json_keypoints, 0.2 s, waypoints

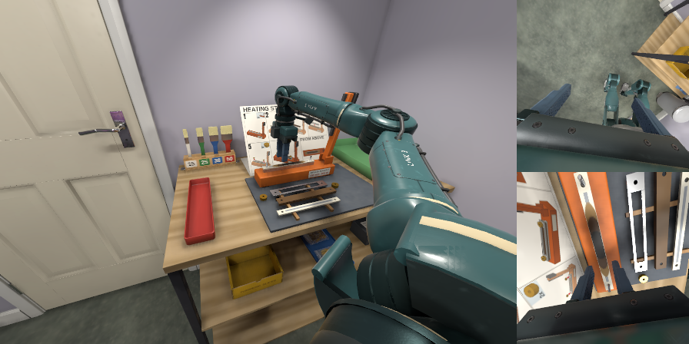R 479 -528 115, 0 1 -100, -92 40 0, 33. L 309 279 220, 0 0 -100, 0 -100 0, 110. Base. Head -42 29. Camera 96 -61 382, 65 -58 -49, -67 -74 0
{"right": {"points": [478.0, -528.3, 234.7, 502.8, -538.3, 114.7, 454.2, -516.8, 114.6]}, "left": {"points": [309.2, 278.7, 339.6, 309.1, 213.7, 219.6, 309.2, 343.7, 219.6]}, "base": [0.0, 0.0, 0.000], "head": [-0.736, 0.514]}

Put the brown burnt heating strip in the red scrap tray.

{"right": {"points": [478.4, -527.9, 220.1, 501.0, -538.1, 100.1, 455.3, -517.6, 100.2]}, "base": [0.1, -0.2, 0.000]}
